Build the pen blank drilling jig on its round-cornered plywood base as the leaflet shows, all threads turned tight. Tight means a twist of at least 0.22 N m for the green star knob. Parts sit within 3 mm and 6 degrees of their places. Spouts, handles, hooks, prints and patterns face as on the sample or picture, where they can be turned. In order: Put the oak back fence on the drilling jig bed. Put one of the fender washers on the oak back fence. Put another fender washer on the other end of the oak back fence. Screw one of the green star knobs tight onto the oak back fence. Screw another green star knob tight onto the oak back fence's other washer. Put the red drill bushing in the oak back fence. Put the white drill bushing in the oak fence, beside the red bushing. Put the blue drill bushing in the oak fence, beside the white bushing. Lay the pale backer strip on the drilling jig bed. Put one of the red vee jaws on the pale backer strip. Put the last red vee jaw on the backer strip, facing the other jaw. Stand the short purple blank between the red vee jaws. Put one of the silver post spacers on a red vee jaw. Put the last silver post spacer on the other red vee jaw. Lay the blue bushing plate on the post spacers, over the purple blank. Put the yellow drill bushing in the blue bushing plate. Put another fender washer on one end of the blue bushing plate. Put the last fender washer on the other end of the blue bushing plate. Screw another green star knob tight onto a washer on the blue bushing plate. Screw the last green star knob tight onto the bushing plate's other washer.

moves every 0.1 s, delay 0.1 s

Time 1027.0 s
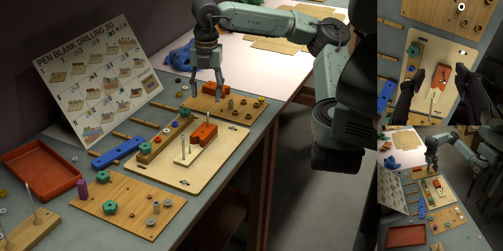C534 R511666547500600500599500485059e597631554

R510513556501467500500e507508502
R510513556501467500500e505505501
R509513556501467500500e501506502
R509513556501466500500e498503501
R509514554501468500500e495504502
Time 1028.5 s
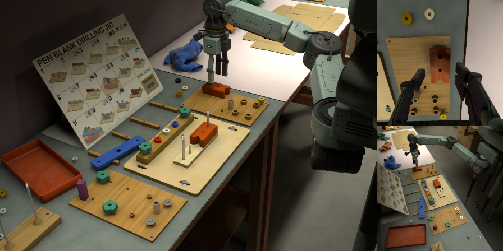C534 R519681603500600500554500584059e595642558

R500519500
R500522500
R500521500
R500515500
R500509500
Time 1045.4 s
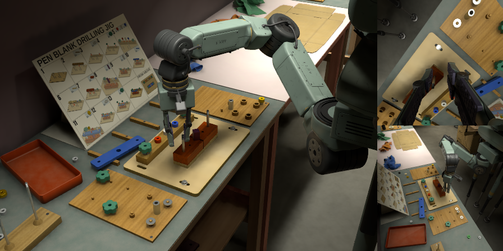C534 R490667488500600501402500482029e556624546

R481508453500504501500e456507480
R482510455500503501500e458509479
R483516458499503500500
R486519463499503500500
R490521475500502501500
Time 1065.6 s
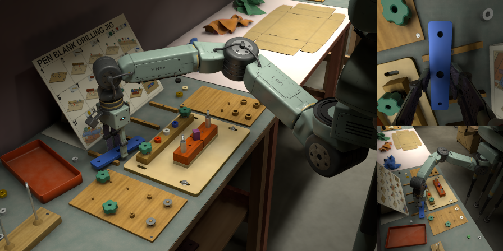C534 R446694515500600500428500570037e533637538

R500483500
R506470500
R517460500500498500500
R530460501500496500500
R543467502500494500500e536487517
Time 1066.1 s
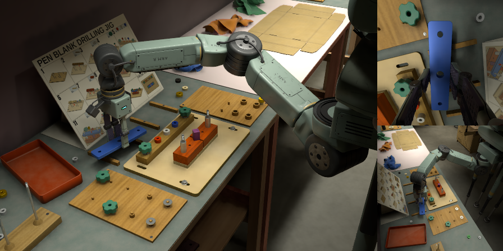C534 R449683515500600500427500569037e536631538

R550476503499494500500e540498522
R554482504499494499500e545499521
R556485504500493499500
R555486503500493499500
R555487503499493498500
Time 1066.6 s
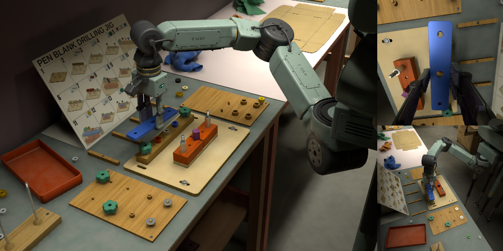C534 R475670517498600501420498560037e559627548

R555489503499493498500
R546496502499494499500
R532504501500496499500
R518507501500498499500
R507505500
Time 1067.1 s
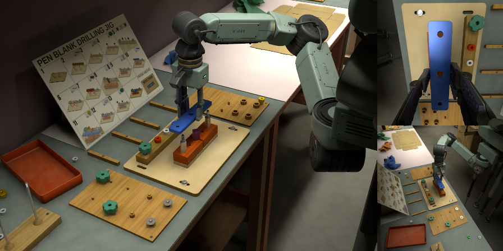C534 R500667519499600500414499551037e581628553

hold
R500500500
hold
R500502500
R500506500
R500508500
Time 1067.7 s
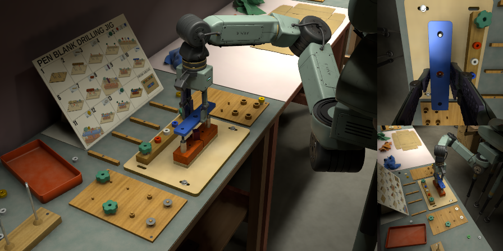C534 R502668519500600500413500550037e583629553

R500507500
R500507500
R500507500
R500507500
R500507500
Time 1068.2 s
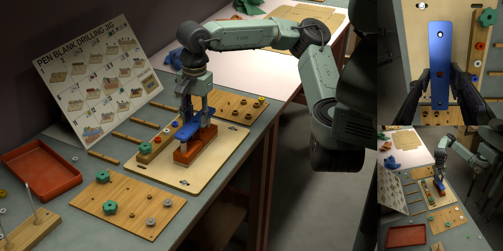C534 R502673519500600500413500550037e583630554

R500505500
R500502500
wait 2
R500501500
R500500500
hold
R499500501
hold
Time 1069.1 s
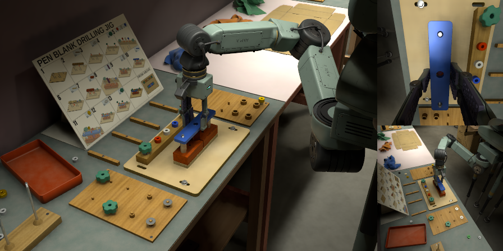C534 R502674519500600500413500550037e583631555

R499500499
R500501499
hold
R501501499
hold
R501501500
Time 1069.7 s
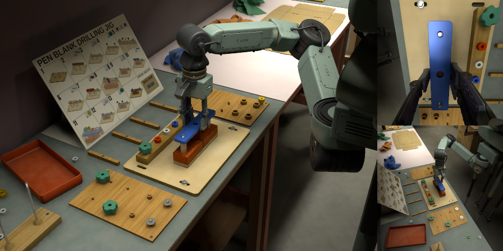C534 R502674519500600500413500550037e583631555

hold
R501501501
R500501501
R499501501
hold
hold
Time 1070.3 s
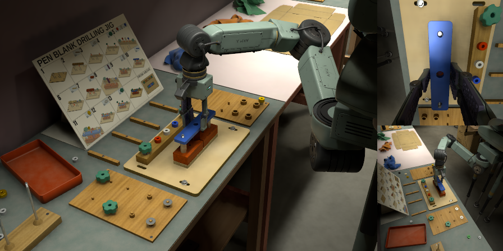C534 R502675519500600500413500550037e583632555

R500500499
hold
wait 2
R500502500
R500504500
R500503500
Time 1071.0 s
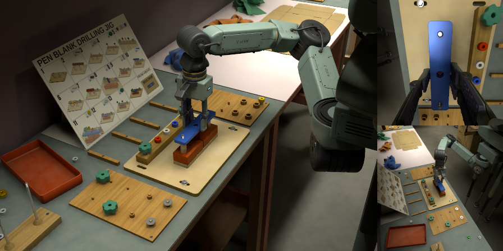C534 R502676519500600500413500550037e583632555

hold
hold
R500500500500500500511
hold
hold
hold
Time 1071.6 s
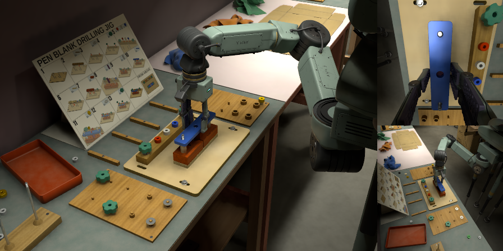C534 R502676519500600500413500550043e583632555

hold
hold
R500494500
R501483501
R509476509500502500500
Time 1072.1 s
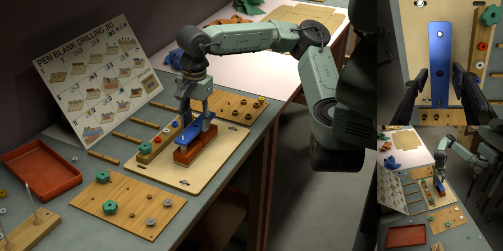C534 R502674519500600500413500550048e583632555

R520475522500505500500
R529482533500508500500
R534493539500509500500
R536504541500510500500
R536508541500510499500e543512496
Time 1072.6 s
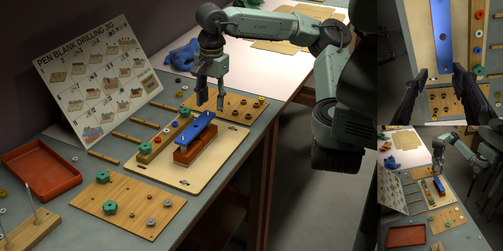C534 R515666534499600500420499560048e597631554

R536508541500510499500e544497487
R537508542500510499500e542496485
R537508542500510500500e537505488
R535509540500509500500
R536509541501510499500e529502486
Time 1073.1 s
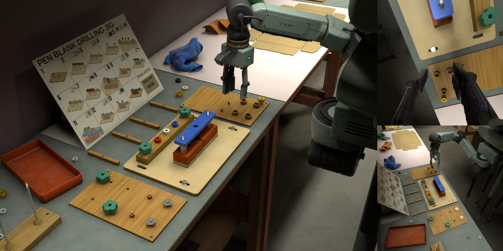C534 R535671557499600499433500574048e620634549

R535509540501510499500e526493483
R536510540501510500500e523499486
R534514539500509500500e519507491
R528518531500507500500e514511495
R518519521501505500500
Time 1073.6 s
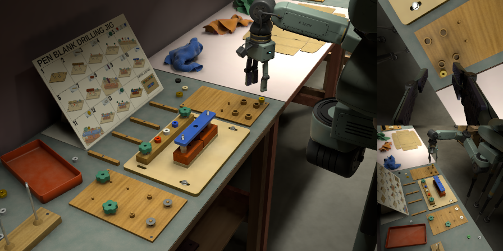C534 R553677578499600499447500585048e633636543

R509515510
R502507503
hold
hold
hold
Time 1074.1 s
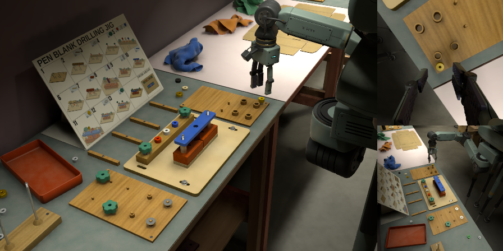C534 R557682582499600500450500586048e636639542

hold
R500500500500500500485
hold
hold
hold
hold
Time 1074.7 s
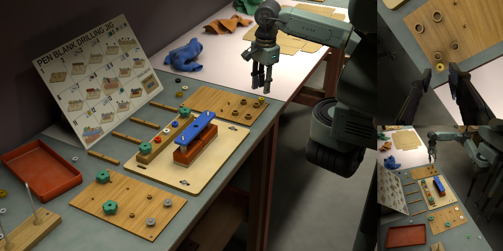C534 R557682582499600500450500586033e636639542

hold
R500501500
R500507500
R500514500
R500519500
R500520500
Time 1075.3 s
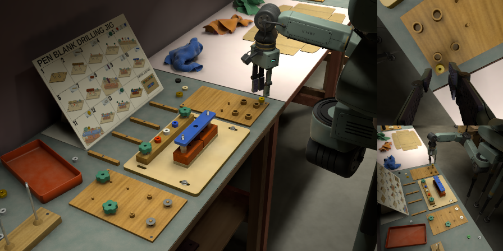C534 R557686582499600500450500586033e636641542

R500517500
R500511500
R501505500
hold
hold
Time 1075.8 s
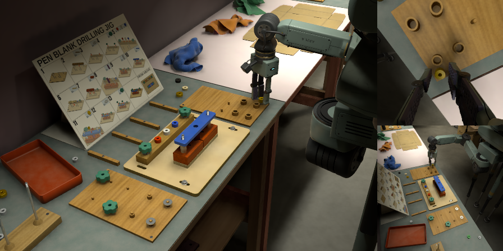C534 R557692582499600500450500586033e637644543

hold
R499500500500500499467
hold
R500500500
hold
hold
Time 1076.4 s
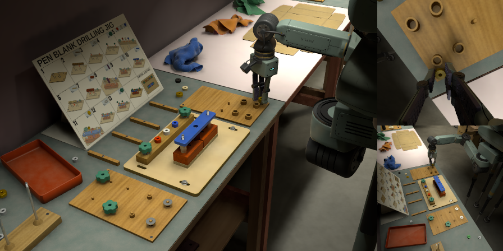C534 R557692582500600500450500586019e637644543

hold
hold
hold
R500494500
R499485499
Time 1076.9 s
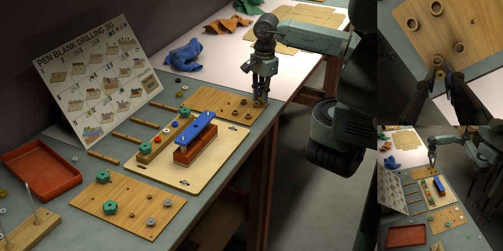C534 R557692582500600500450500586018e637644543

R495475494
R487468486
R479468476
R472475468
R468481465
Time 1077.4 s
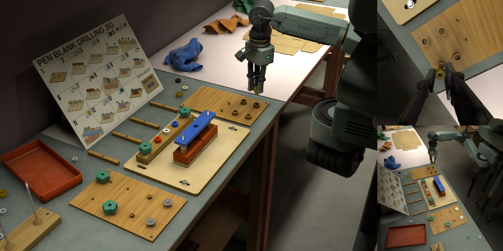C534 R550678574500600501450500586018e633637543

R466484463
R467486462
R466487461
R466487462e471497512
R466487462e468498513
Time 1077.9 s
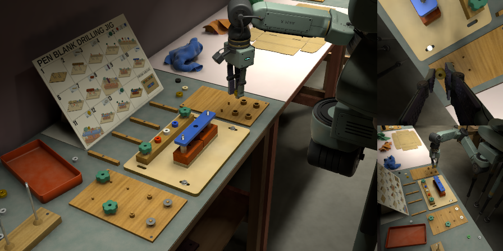C534 R532670554501600501450500586018e622628545

R467487462
R467486462
R466487462e460496508
R465488462e457499508
R467494463
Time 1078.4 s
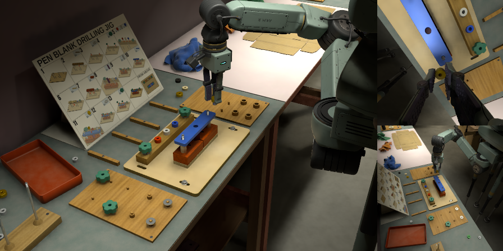C534 R514663533500600500449500586018e602624550

R469502464e460498502
R475512472e466511507
R487519486e482515508
R496517495
hold
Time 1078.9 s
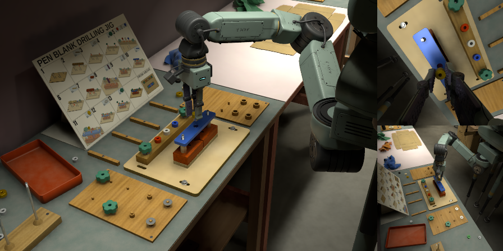C534 R502667519500600500450500586018e583625552

R500502500
hold
hold
R500504500
R500508500
R500509500
